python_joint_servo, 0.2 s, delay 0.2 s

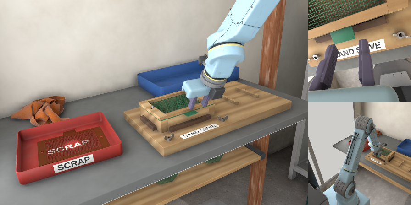R joints -5 31 9 118 -67 13 -104, 576 92 906, 45 -1 -89, -10 -99 -5, 33. Torso joints 492. Camera 3 541 1230, 82 -41 -40, -48 -88 -7
arm.servo_j([-0.094, 0.534, 0.154, 2.064, -1.172, 0.227, -1.812])
arm.gripper.move(0.033)
torso.move(0.492)

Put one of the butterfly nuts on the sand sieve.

arm.servo_j([0.148, 0.567, 0.382, 1.980, -0.746, 0.511, -1.768])
arm.gripper.move(0.027)
